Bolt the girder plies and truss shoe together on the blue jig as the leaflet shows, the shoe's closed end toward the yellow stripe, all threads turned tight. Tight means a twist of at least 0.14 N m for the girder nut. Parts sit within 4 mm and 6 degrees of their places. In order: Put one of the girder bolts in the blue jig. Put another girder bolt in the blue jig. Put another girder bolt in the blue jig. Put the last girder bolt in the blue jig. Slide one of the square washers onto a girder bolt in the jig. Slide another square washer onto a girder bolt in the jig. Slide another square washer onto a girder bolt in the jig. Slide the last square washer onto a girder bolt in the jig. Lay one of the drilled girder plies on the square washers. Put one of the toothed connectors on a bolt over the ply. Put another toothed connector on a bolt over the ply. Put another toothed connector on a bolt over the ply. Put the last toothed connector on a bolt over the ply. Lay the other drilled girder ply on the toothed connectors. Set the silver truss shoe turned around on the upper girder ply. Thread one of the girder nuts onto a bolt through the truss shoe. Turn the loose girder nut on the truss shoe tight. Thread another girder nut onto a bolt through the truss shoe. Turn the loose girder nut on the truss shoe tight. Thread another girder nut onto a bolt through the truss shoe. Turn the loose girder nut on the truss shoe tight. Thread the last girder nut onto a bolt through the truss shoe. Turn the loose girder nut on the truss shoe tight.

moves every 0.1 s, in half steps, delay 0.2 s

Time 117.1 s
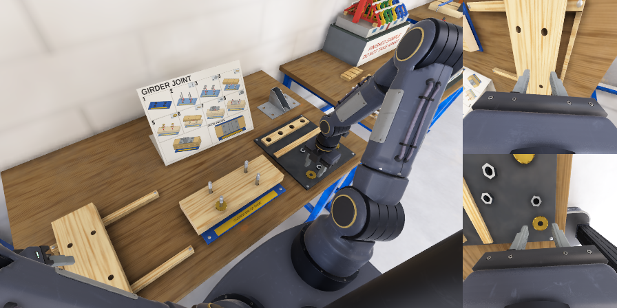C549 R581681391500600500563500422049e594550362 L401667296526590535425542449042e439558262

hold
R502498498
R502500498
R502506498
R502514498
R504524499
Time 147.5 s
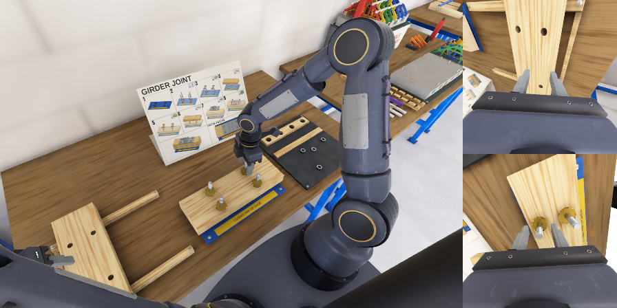C549 R517669384500600500540500408046e562551363 L401667296526590535425542449042e439558262

R413460436507458509500
R395482423508450511500
R391496420508446511500
R390498416508444513500
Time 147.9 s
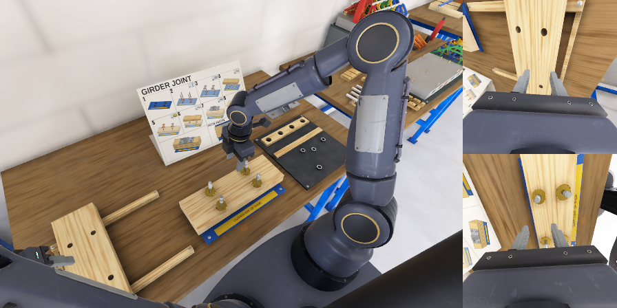C549 R504656374495600503559506419046e565546356 L401667295526590535425542449042e439558262

R390498416508446513500
R389498418508446513500
R388498416508446513500
R390498416508446513500
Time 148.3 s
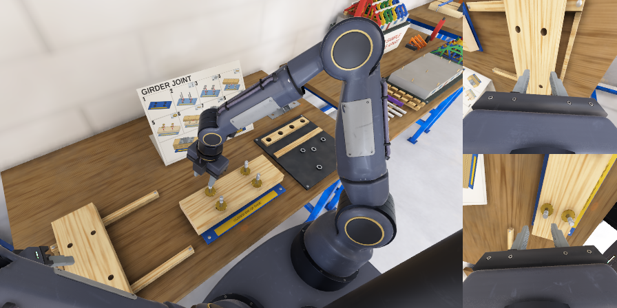C549 R481656357484599505584516449046e553548355 L401667296526590535425542449042e439558262

R390498416508446515500
R392498416508446515500
R392498416508446513500
R392498416508444513500
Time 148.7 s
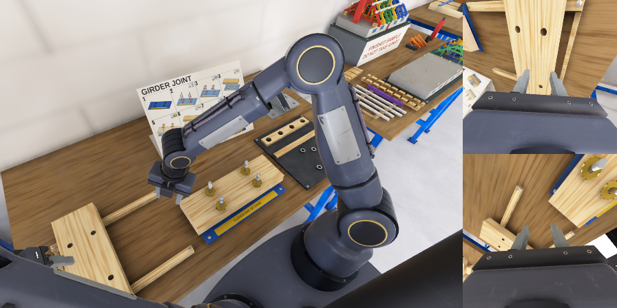C549 R457656339474596502595526486046e537553352 L401667295526590535425542449042e439558262

R392504416508442515500
R393514418507442517500
R405526424507442517500
R426538440506446515500
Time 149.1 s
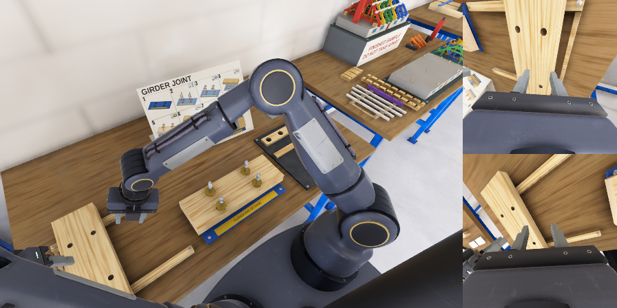C549 R434657321465594495590535527046e522564348 L401667295526590535425542449042e439558262

R452542460502456512500
R478536482501472508500
R495522495499486506500
hold
